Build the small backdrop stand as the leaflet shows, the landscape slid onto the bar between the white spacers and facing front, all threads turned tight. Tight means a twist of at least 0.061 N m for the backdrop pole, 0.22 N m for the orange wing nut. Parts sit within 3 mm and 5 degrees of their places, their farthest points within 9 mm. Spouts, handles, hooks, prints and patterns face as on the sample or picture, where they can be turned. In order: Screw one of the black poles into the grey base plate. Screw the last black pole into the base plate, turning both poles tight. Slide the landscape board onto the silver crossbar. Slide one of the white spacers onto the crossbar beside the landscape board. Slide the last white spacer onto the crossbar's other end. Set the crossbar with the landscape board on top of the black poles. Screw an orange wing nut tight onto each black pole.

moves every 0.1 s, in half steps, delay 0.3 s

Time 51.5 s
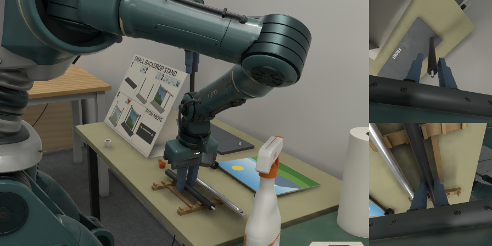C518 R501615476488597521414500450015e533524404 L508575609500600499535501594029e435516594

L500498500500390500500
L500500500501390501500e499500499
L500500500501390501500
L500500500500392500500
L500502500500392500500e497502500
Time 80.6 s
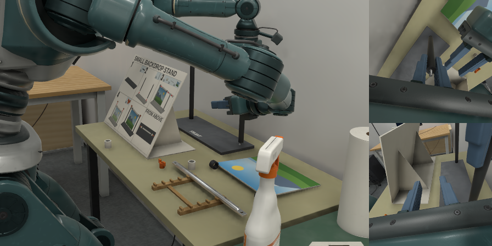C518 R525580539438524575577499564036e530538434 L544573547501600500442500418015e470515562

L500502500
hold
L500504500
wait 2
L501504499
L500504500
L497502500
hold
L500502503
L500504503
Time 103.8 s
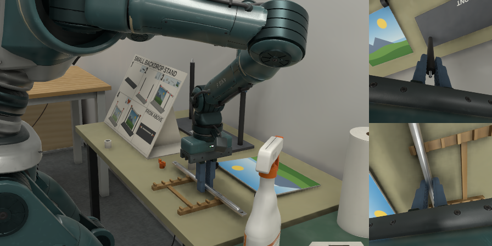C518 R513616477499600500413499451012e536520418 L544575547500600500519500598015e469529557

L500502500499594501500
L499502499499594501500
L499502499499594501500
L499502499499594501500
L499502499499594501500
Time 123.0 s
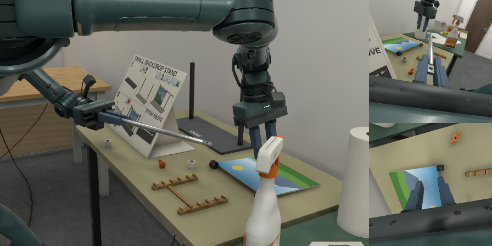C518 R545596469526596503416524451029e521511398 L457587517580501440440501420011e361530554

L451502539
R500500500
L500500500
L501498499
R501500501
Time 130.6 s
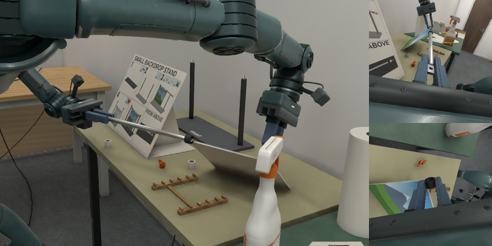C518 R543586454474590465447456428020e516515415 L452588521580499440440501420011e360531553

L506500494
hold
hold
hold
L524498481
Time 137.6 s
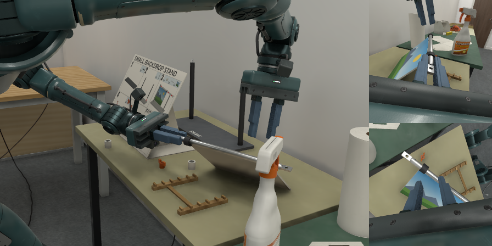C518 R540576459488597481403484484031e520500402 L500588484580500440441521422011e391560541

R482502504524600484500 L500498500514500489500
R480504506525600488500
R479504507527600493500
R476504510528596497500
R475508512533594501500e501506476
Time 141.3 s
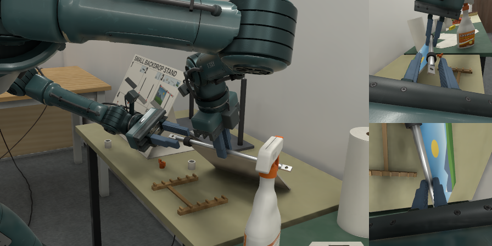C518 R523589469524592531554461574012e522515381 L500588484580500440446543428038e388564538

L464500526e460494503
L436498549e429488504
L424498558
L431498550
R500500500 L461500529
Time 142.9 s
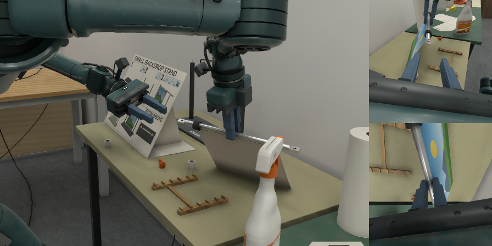C518 R529580477512598515558480579012e521510397 L485579506575532442435523428039e377532557

R523480531490502507500 L505472524503492540500
R527476535490502507500 L509468528506488548500
R526468536490500507500 L510464532509482559500
R516456527494500506500 L510462532512476562500
R502450510497502503500 L510462530513472561500
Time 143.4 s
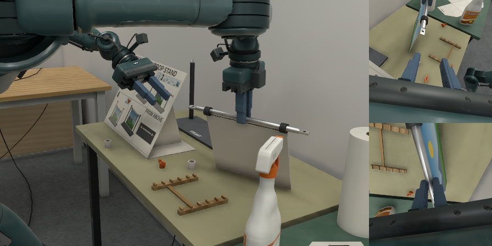C518 R536575486504600504559494580012e517509413 L487572514561561449435501424039e385514562

R479464485 L509462525518470559500
R457484464499502499500 L510468521519468558500
R450492454500504500500 L513474515522464558500
R448494453 L516480510525460555500
R447494454500502500500 L521492504528454552500
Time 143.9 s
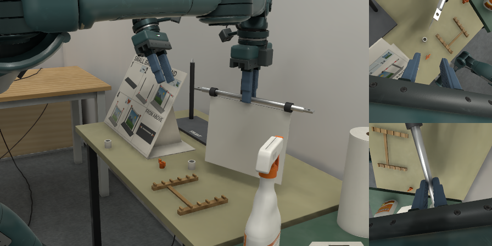C518 R535565488500600500560500580012e517504414 L490561522526592472462483409039e406500560

R447494454500504500500 L527510493532448548500
R449494455499504501500e508484457 L534546477530446532500
R449494455 L538580464526450517500e587522437
R447494457500502500500 L535600461516460501500
R453496460500504500500 L529606464508470489500
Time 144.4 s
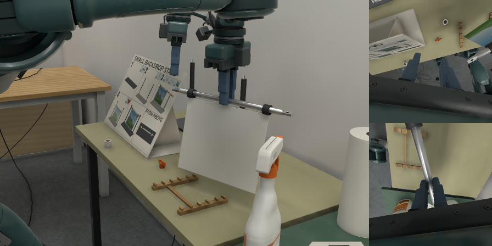C518 R522564477501600500562499578012e520502402 L495559524488599497505498400039e430493549

R473496476 L522610469500478483500
R491498492 L522614471495482479500
L520612477493484479500
L514602480493488482500
L507560490496494487500
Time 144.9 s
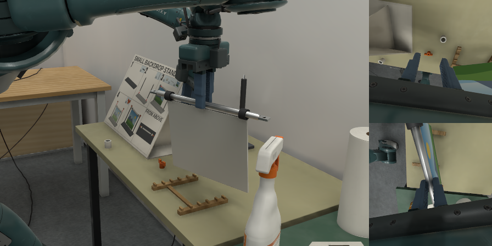C518 R510562466501600500564499577012e522499392 L504588513488599504541509409039e446507537

L503516497
L500500500
hold
hold
hold
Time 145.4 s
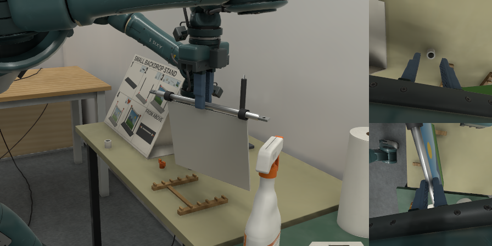C518 R510563466501600500564500577012e522499392 L507605510499600500549501413039e446515537

hold
hold
hold
hold
R500498500499500501500
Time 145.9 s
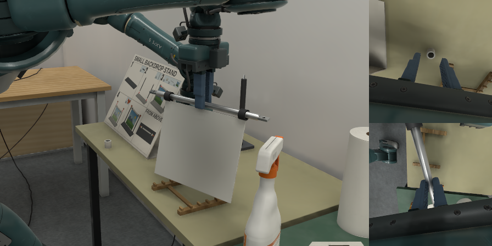C518 R510563466501600500564500577012e522499392 L507605510499600500549501413039e446515537

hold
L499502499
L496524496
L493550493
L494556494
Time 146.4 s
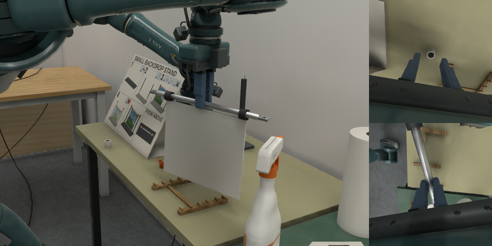C518 R510563466500600499564501577012e522499393 L507605510499600500549501413039e446515537

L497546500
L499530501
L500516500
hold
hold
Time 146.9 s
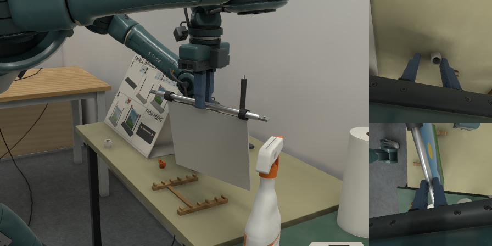C518 R510563466500600499564501577012e522499393 L505616509499600500549501413039e446522535

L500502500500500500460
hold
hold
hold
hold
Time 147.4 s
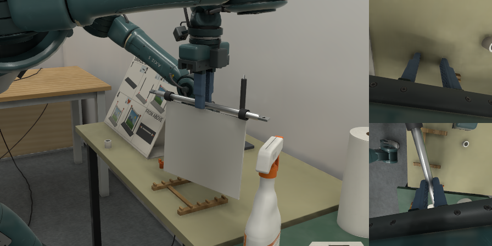C518 R510563466500600499564501577012e522499393 L505618509499600501549501413037e447523534

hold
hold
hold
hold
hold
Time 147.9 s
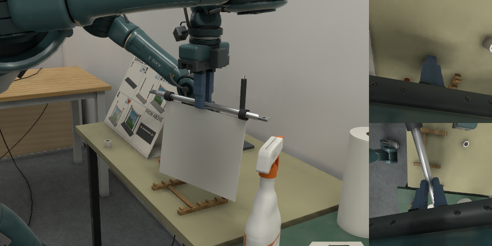C518 R510563466500600499564501577012e522499393 L505618509499600501549501413000e447523534

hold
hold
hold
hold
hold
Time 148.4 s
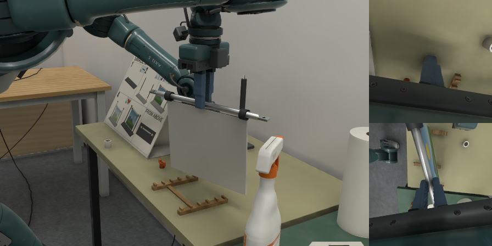C518 R510563466500600499564501577012e522499393 L505618509499600501549501413000e447523534

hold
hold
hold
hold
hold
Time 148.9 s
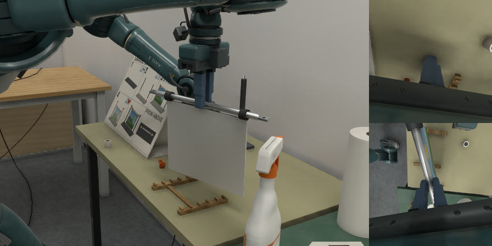C518 R510563466500600499564501577012e522499393 L505618509499600501549501413000e447523534

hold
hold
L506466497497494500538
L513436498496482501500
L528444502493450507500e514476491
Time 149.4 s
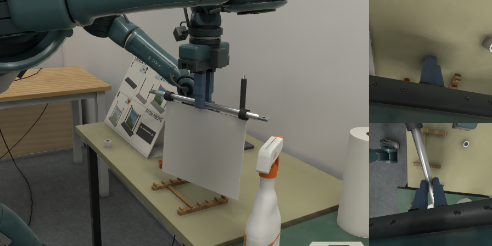C518 R510563466500600499564501577012e522499393 L505618509499600501549501413000e447523534

L541472501487418513500e522500471
L547490498486404511500
L541498495486402509500
L538500490487402504500
L542498482487400502500
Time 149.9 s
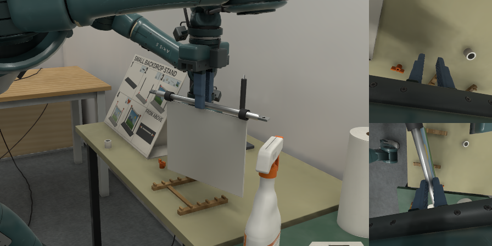C518 R510563466500600499564501577012e522499393 L511608509495600494577500436028e449519532

L548492463486400497500
L548486454484410496500
L532488467490444496500
hold
L500500500499498499500
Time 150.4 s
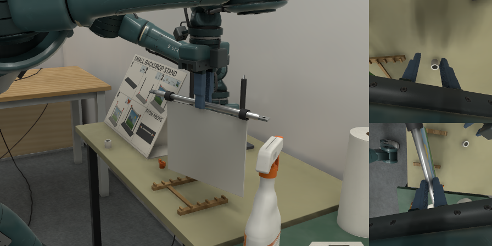C518 R510563466500600499564501577012e522499393 L524606502507597479594500533038e452522526

hold
hold
hold
hold
hold
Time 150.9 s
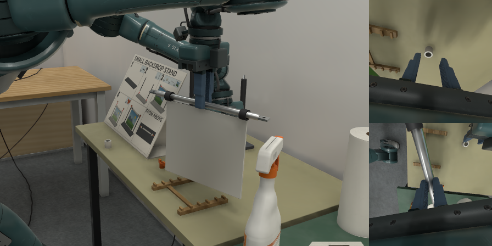C518 R510563466500600499564501577012e522499393 L527605500512597477587500548038e452522526

L503528489
L505556480
L504558482
L506544489
L506526494
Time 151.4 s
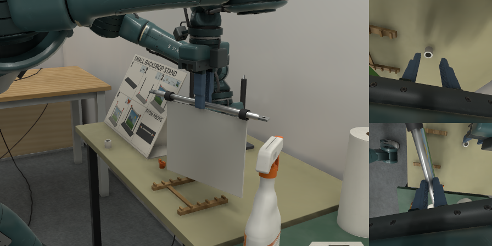C518 R510562466500600499564501577012e522499393 L527610498512597477588501548038e454526523

L503514497
L501506499500500500462
hold
hold
L500506500501500499500
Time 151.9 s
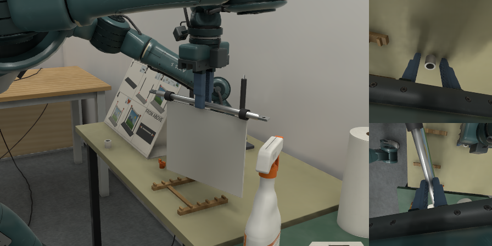C518 R510562466500600499564500577012e522499393 L528618496512597477588501548038e455531517

hold
hold
hold
hold
L499468496500506497500
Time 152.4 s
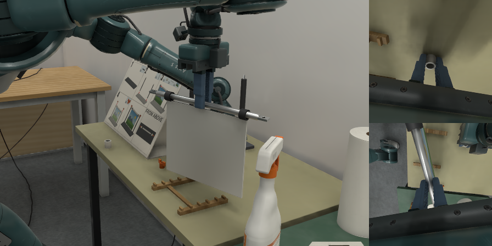C518 R510562466500600499564501577012e522499393 L528618496512597477588501548019e455531518

L491432489498520493500
L479416482494550483500
L464420476488578475500
L457428486487588468500
L452432498487590462500
L448432511484588456500
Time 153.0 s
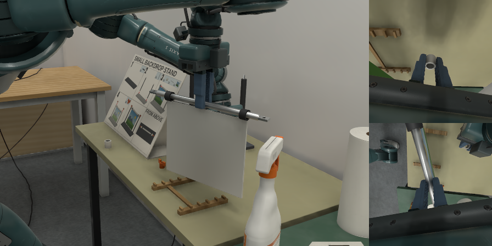C518 R510562466500600499564501577012e522499393 L525604493514595471597493523018e452523527

L444432518484584451500
L441432523484578445500
L438432529484574439500
L434434531484566431500
L431434531486558422500
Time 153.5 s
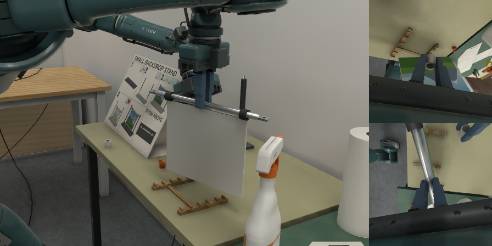C518 R510563466500600499564501577012e522499393 L511585494516582445573453451018e435522546

L430440526490544415500
L430446518495532411500
L431456505500520408500
L435466492509508408500e370506499
L445482477515496419500e388500492
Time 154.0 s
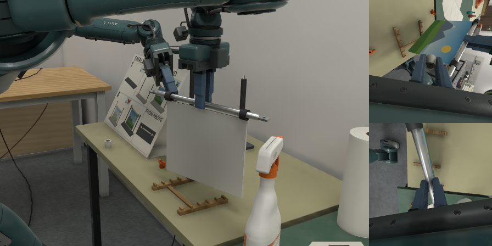C518 R510563466500600499564501577012e522499393 L492567502532557424492422438018e405527558

L453496462516490432500e411504486
L466502464514490449500
L483502480508494472500
L496502496503498491500
L500500500
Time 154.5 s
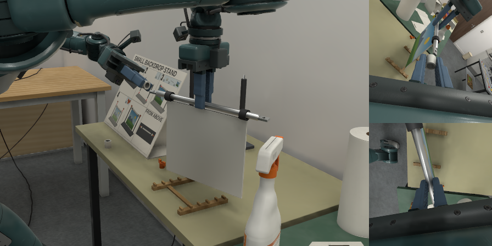C518 R510563466500600499564501577012e522499393 L477561497564528428442456431018e373529558

hold
L503502497
L510506490501502501500
L515508487
L517508486503502503500
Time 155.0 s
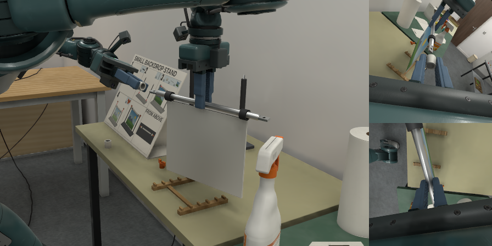C518 R510563466500600499564501577012e522499393 L476561495567525430441462429018e368530556

L515506487
hold
hold
hold
hold
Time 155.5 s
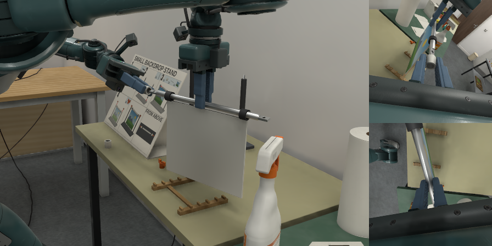C518 R510563466500600499564501577012e521499393 L480563492566527430440462429018e374533557

L501500499
L503498497
L506498494
L507498493
L507500493
L507502493
